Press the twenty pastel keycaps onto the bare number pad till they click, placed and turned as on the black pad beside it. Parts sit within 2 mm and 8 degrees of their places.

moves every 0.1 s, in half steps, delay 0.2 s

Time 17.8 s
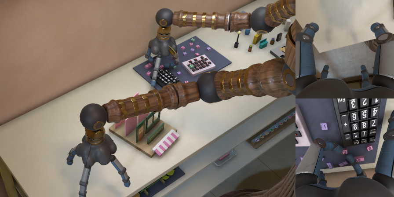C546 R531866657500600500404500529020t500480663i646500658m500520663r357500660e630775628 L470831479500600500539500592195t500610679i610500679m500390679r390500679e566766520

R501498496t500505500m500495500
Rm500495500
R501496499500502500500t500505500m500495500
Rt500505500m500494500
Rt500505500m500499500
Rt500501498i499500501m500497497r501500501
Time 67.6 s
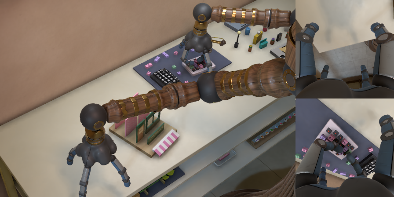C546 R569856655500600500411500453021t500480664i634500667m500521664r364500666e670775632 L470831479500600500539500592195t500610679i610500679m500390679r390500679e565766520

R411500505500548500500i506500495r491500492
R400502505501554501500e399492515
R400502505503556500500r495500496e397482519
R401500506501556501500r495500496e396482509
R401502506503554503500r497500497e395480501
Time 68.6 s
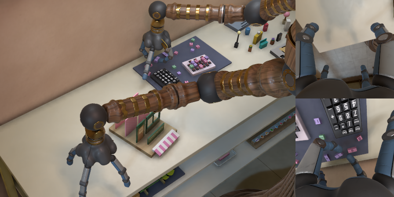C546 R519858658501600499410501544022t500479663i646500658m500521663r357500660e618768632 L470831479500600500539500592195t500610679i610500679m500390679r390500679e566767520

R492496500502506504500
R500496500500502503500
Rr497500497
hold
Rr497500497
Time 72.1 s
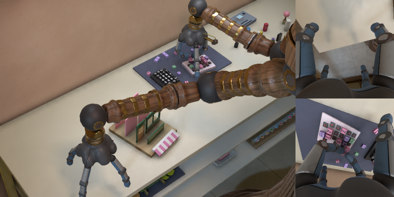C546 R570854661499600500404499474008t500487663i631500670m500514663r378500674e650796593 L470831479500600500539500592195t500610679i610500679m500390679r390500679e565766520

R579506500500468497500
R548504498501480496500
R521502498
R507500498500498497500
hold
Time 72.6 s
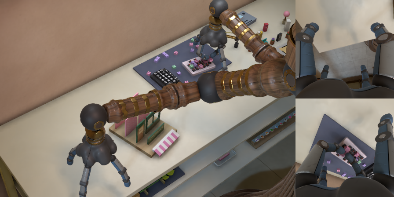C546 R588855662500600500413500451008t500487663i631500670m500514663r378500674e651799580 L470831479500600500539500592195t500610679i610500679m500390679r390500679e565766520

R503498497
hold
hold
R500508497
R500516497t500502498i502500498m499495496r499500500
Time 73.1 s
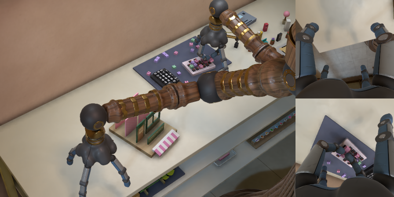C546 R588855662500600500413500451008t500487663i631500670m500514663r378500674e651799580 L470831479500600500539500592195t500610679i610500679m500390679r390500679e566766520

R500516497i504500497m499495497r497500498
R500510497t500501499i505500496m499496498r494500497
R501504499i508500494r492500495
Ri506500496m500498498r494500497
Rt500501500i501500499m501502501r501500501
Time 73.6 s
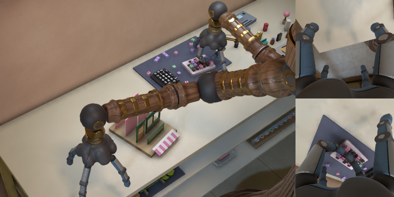C546 R588859662500600500413500451005t500487663i631500670m499512662r373500671e651799580 L470831479500600500539500592195t500610679i610500679m500390679r390500679e566766520

Rt500499500i498500502m501504501r506500503
Rt500498500
Rt500497500i497500502m500504501
Rt500495500i503500498m500505500r493500496
Ri507500495m500504500r487500492
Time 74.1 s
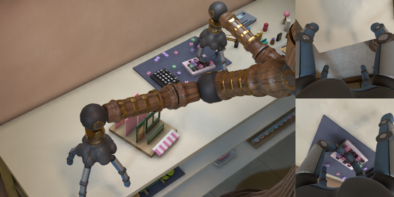C546 R588859662500600500413500451010t500485663i630500670m500515663r377500673e651799580 L470831479500600500539500592195t500610679i610500679m500390679r390500679e565766520

Ri514500489r486500491
Rr487500491
Ri509500492r490500493
Ri509500492r492500494
R501496496
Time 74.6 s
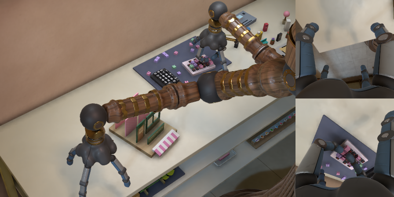C546 R588859662500600500413500451018t500481663i639500664m500519663r359500662e651799580 L470831479500600500539500592195t500610679i610500679m500390679r390500679e566766520

R501492496i508500493r498500498
R501486499i505500496
R500480500500498500500t500498500m500502500
R495482509500488500500i501500499r497500497
R485490522500476500500t500499500
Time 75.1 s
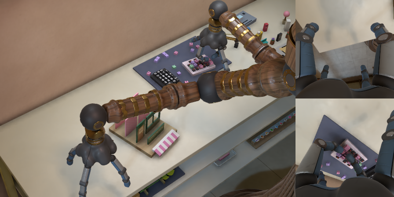C546 R588857662500600500413500450018t500481663i646500658m500519663r357500660e651799580 L470831479500600500539500592195t500610679i610500679m500390679r390500679e566766520

R469498545500456500500
R454502567501436501500e516468621
R450504577500426503500
R452506575499426501500
R457504564500436503500
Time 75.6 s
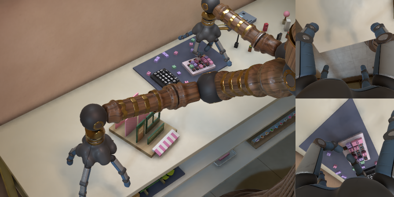C546 R578857676501600500446500416021t500480663i646500657m500521663r356500660e654792605 L470831479500600500539500592195t500610679i610500679m500390679r390500679e565766520

R465502549502450504500
R478500529503470503500
R491498513501484501500
R497498503
hold
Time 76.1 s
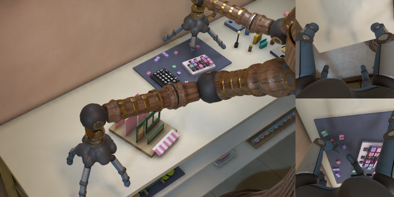C546 R570858688501600500483500401021t500480663i646500657m500521663r356500660e650783622 L470831479500600500539500592195t500610679i610500679m500390679r390500679e565766520

hold
hold
R501512499
R501528499
R503530497
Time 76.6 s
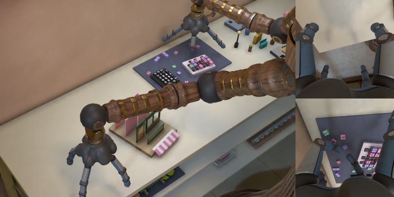C546 R569859689500600500484500401021t500480663i646500657m500521663r356500660e650783622 L470831479500600500539500592195t500610679i610500679m500390679r390500679e565766520

R503524497
R501516496
R500506497t500503500m500498500r498500498
R500500497t500505500m500495500
Rt500505500
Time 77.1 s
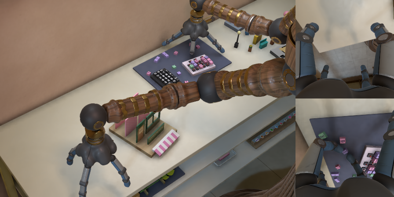C546 R570866689500600500484500401021t500480663i646500657m500520663r356500660e649783622 L470831479500600500539500592195t500610679i610500679m500390679r390500679e565766520

Rt500505500m500495500r497500497
Rt500505500m500495500
Rt500505500m500495500
Rt500501499i499500500m500499499
R503500497t500502497i497500503m499495496r498500499
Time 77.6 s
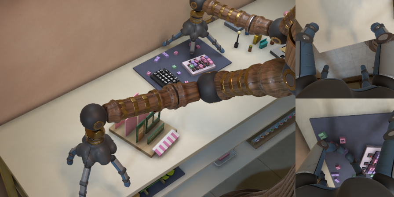C546 R569866689500600500484500401009t500487664i646500657m500515664r358500661e649783622 L470831479500600500539500592195t500610679i610500679m500390679r390500679e565766520

R503498497t500503496i493500506m499494495r503500502
R501486499t500504497i492500506r506500505
R501472499i492500506r508500506
R500454497i492500506r508500506
R501446493500502500500i492500505r507500505
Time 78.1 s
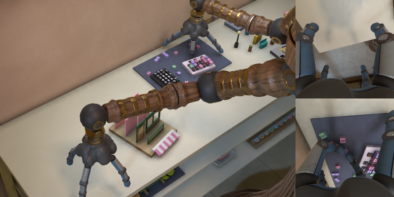C546 R570863689500600500484500401009t500486663i637500664m500515663r362500664e650783622 L470831479500600500539500592195t500610679i610500679m500390679r390500679e565766520

R504456481500510500500i492500505r507500505
R504476463500524500500i492500505r506500504
R503490429500546500500i492500504
R505496401500564500500
R507500387500572500500i495500503r502500501
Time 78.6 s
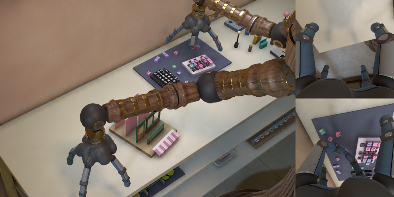C546 R570854680500600500464500407009t500486663i626500671m500515663r372500671e651788614 L470831479500600500539500592195t500610679i610500679m500390679r390500679e565766520

R507504387499572499500
R505506401499564499500
R506506421499550499500r502500501
R505504450499532499500
R502502474500516497500
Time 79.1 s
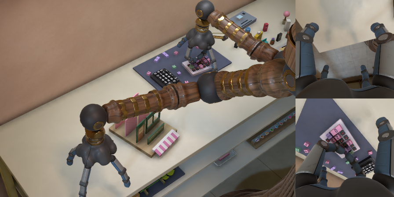C546 R572855653499600500417499444009t500486663i622500674m500515663r374500673e649798583 L470831479500600500539500592195t500610679i610500679m500390679r390500679e565766520

R501500490
Ri499500500r502500501
hold
hold
R500508497t500503498i502500499m500495497r501500500
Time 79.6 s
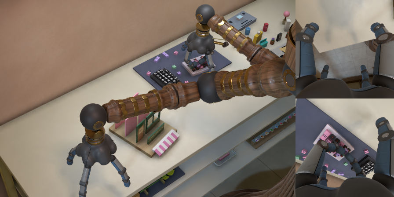C546 R572855651500600500413500451009t500486663i621500675m500515663r377500674e649799580 L470831479500600500539500592195t500610679i610500679m500390679r390500679e566766520

R500516497i505500498m500496497r498500498
R501516499t500502499i508500496r494500497
R501510499i509500495m499497498r492500495
R503504497i508500495r491500495
Rt500501499i505500497m500498499r496500497
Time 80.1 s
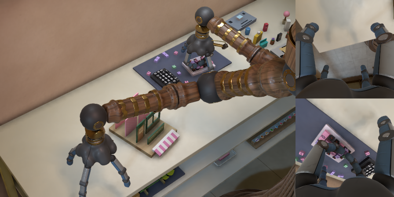C546 R572859651500600500413500450009t500486663i628500671m500515663r372500671e649799580 L470831479500600500539500592195t500610679i610500679m500390679r390500679e565766520

Ri498500501m500499500r501500501
Rt500499500i495500503m500501500r505500503
Rt500498500m500502500
Rt500497500m500503499
Rt500495500i507500495m500504500r493500495
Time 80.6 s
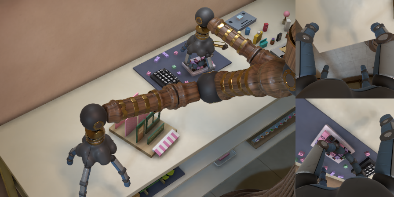C546 R572859650500600500413500450010t500486663i628500671m500515663r372500671e649799579 L470831479500600500539500592195t500610679i610500679m500390679r390500679e566766520

Ri513500491r487500491
Ri514500490r485500490
Ri511500492r489500491
Ri507500494r494500495
Ri505500496r497500497
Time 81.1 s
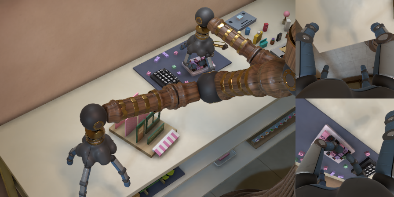C546 R572859651500600500413500450018t500481663i641500662m500519663r357500661e649799579 L470831479500600500539500592195t500610679i610500679m500390679r390500679e566766520

R500496497r497500497
R500494497r495500496
R501486499
R500480497499498501500t500499500m500501500
R497482492499488501500r496500496
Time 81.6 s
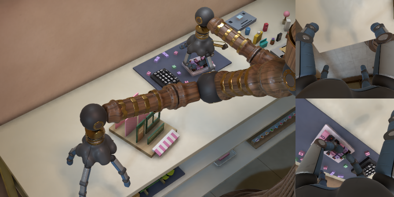C546 R572858651500600500413500450019t500481663i646500657m500519663r358500661e649799580 L470831479500600500539500592195t500610679i610500679m500390679r390500679e566766520

R492488485500472500500
R482496469500444500500r497500497
R474500457500420500500r496500496e500500497
R473502453501410499500r497500497e501500496
R473502453501408501500r496500496e498500496
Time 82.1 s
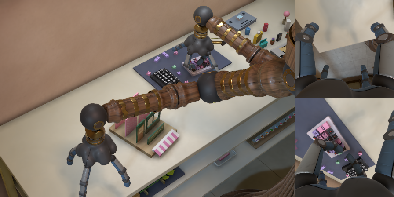C546 R568856644500600499440499420020t500480663i646500658m500520663r357500660e648799579 L470831479500600500539500592195t500610679i610500679m500390679r390500679e566766520

R470504453500408500500
R473506456500412500500
R477506460499422501500
R482506467500438503500
R488502478501462501500
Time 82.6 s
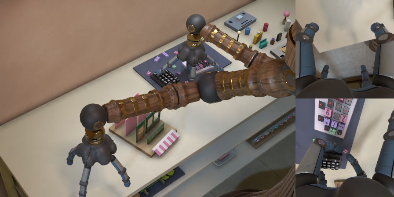C546 R561857633500600500521500402020t500480663i646500658m500520663r357500661e648799576 L470831479500600500539500592195t500610679i610500679m500390679r390500679e566766520

R495500487500482500500
R501498496500494500500
hold
R501498499
hold
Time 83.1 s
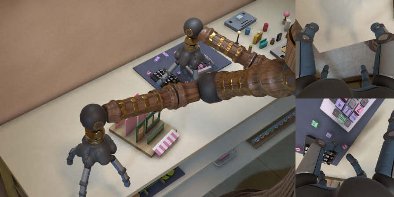C546 R559858630500600500539500408020t500480663i646500658m500520663r357500661e647799575 L470831479500600500539500592195t500610679i610500679m500390679r390500679e566766520

R501502499500500500500
R503514497500496500500
R504526498500492500500
R503530500
R501526499
R501516499
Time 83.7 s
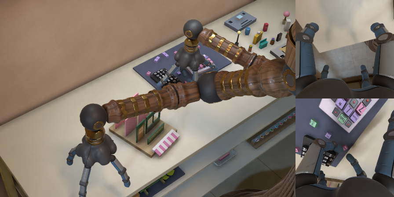C546 R559862630500600500543500409020t500480663i646500658m500520663r357500661e647799575 L470831479500600500539500592195t500610679i610500679m500390679r390500679e566766520

R501508499t500503500m500497500r497500497
Rt500506500m500495500
Rm500495500
Rt500506499m500494499r496500496
Rt500506499m500494499
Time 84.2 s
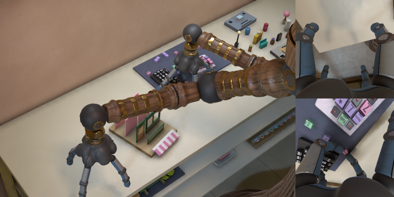C546 R559866630500600500543500409014t500484663i646500658m500517663r358500661e647799574 L470831479500600500539500592195t500610679i610500679m500390679r390500679e566766520

Rt500505500m500498500
Rt500501499i498500502m500498498r496500497
Ri497500503r497500498
R503500497r498500499
R503488497
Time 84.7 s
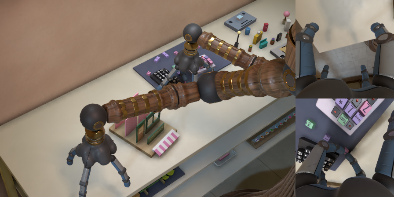C546 R559865630500600500542500409008t500487664i646500658m500515664r358500661e647799574 L470831479500600500539500592195t500610679i610500679m500390679r390500679e566766520

R503472497
R501454499i499500501r502500502
R503446500500502500500r503500503
R510460507500514500500
R520478516500530500500r500500499
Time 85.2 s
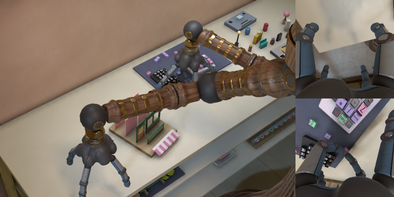C546 R559858630500600500542500409008t500487663i643500661m500515663r358500661e647799575 L470831479500600500539500592195t500610679i610500679m500390679r390500679e566766520

R537490534500556500500
R554496550500582500500r498500498
R561498557500592500500
R560498559500594500500
R559500557499594499500
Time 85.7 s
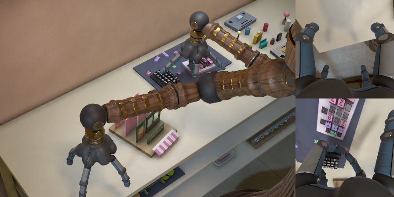C546 R568854640500600500492500400008t500487663i642500661m500515663r363500665e648799573 L470831479500600500539500592195t500610679i610500679m500390679r390500679e566766520

R557504556499590499500
R550506549500578500500
R541504538501564499500
R526500522501540499500t500502499
R513498509501518499500
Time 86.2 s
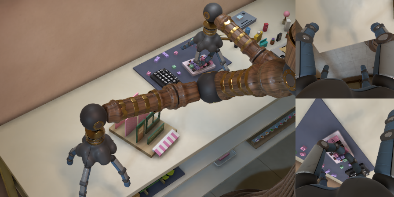C546 R582855655499600499421499439008t500487663i642500661m500515663r362500665e649799576 L470831479500600500539500592195t500610679i610500679m500390679r390500679e565766520

R506498503501506499500
hold
hold
R499506499
R497516500
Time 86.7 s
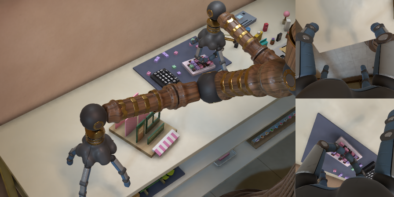C546 R585855658500600500413500451008t500487663i642500661m500515663r362500665e650799577 L470831479500600500539500592195t500610679i610500679m500390679r390500679e565766520

R500516500m500499500
R501508499
R500504497
R500502497t500500499r496500497
Rt500498500i502500499
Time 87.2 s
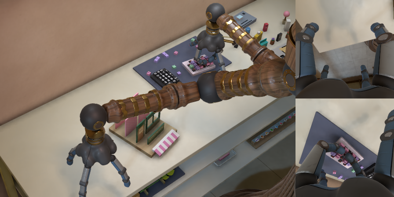C546 R585859658500600500413500450007t500488663i642500661m500515663r362500665e650799577 L470831479500600500539500592195t500610679i610500679m500390679r390500679e566766520

R503496497t500495501i503500498m500503500r495500495
Rt500494501i503500497m500505500r495500495
Rt500495500r495500496
Ri502500498r497500497
hold
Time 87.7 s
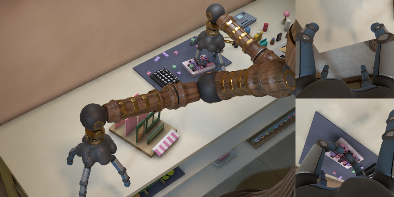C546 R585859658500600500413500450014t500483663i644500659m500517663r361500663e650799577 L470831479500600500539500592195t500610679i610500679m500390679r390500679e566766520

Rr495500496
Rr493500494
hold
hold
R501496499
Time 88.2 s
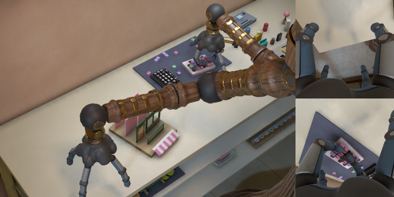C546 R585859658500600500413500450018t500481663i646500658m500519663r357500660e650799577 L470831479500600500539500592195t500610679i610500679m500390679r390500679e566766520

R501494499
R501486499e508500512
R500480500500502500500
R499482510500514500500
R494488521499528501500
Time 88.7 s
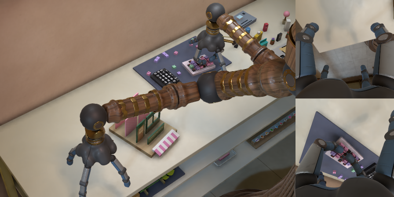C546 R585857658500600500413500451018t500481663i646500658m500519663r354500658e651799578 L470831479500600500539500592195t500610679i610500679m500390679r390500679e565766520

R493496546499550501500
R488500566500572500500
R486502577501584501500
R486502580501588501500
R486502580501588501500
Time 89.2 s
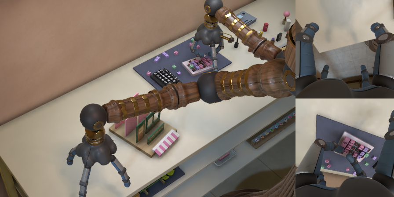C546 R582856670501600500400501495018t500481663i646500658m500519663r354500658e651795596 L470831479500600500539500592195t500610679i610500679m500390679r390500679e565766520

R484504578501588501500e482466578
R485504568501578501500
R491504557501564501500
R494502536501542501500
R498498517501522501500
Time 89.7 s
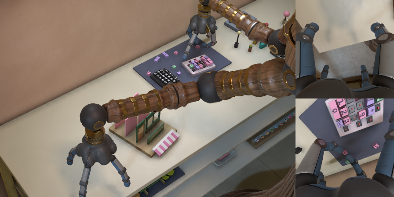C546 R577858692501600499427501568018t500481663i646500658m500519663r354500658e646787615 L470831479500600500539500592195t500610679i610500679m500390679r390500679e565766520

hold
R503496500501502501500
R504498498501500501500
R501498499
hold
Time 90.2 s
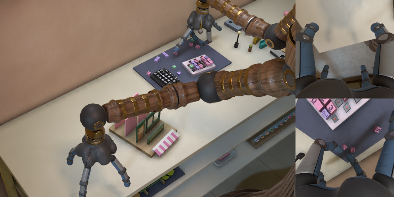C546 R577858696500600499439500579018t500481663i646500658m500519663r354500658e645786616 L470831479500600500539500592195t500610679i610500679m500390679r390500679e565766520

R500510497
R503526497500498500500
R503530497
R501524499
R501516499
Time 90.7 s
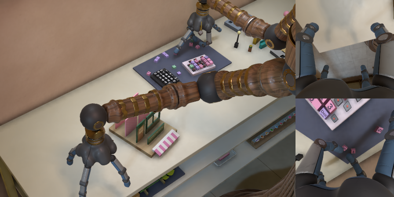C546 R577862696500600499438500578018t500481663i646500658m500519663r354500658e644786616 L470831479500600500539500592195t500610679i610500679m500390679r390500679e565766520

R501508499t500502500m500498500
R501502496t500505500m500495500
Rm500495500
Rt500505500m500494499
Rt500505500m500494499
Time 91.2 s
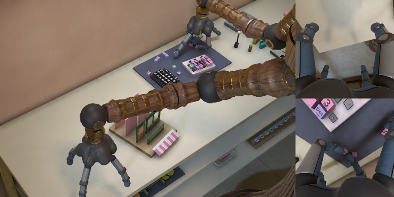C546 R577866696500600499438500578013t500484663i646500658m500517663r354500658e644786616 L470831479500600500539500592195t500610679i610500679m500390679r390500679e565766520

Rt500501499m500497498
Rt500503497i494500505m500494495r503500503
R501500499t500503496i492500506r508500506
Ri492500506r510500508
R501488499i492500506m500495496
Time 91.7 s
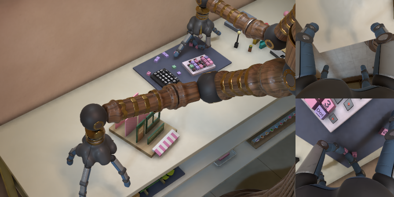C546 R577866696500600500438500578009t500486663i643500660m500514663r355500659e644786616 L470831479500600500539500592195t500610679i610500679m500390679r390500679e565766520

R501474499i492500506r508500506
R501458499i492500505r508500505
R501446496i492500505r508500505
R501454487500490500500i492500505r507500505
R499472477500474500500r508500504
